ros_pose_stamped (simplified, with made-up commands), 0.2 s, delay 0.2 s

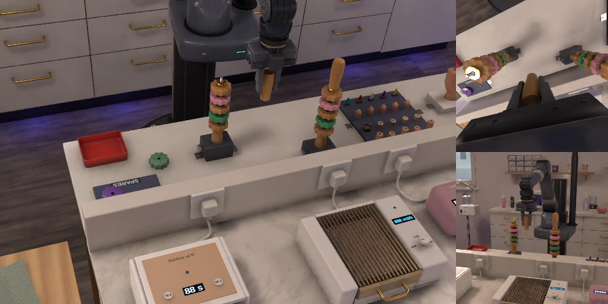R 611 36 257, 0 -1 -100, -7 100 -1, 30. Camera 1756 -375 1138, -71 20 -68, 21 97 7
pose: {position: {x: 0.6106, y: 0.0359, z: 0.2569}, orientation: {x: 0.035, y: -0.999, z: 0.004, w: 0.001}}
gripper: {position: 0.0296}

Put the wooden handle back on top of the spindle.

pose: {position: {x: 0.6083, y: 0.0297, z: 0.2615}, orientation: {x: 0.030, y: -1.000, z: 0.004, w: 0.000}}
gripper: {position: 0.0000}
